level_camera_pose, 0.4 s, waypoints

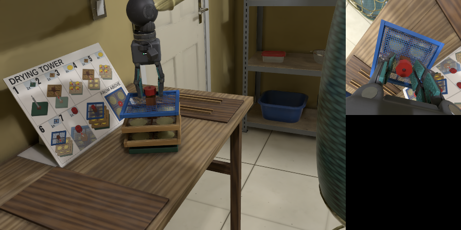R -95 376 994, 0 100 1, -100 0 -2, 48. Camera 560, -3 43 90, 100 7 0
R476594498500600501400500498048

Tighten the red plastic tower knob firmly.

R476594499499600501409500458002
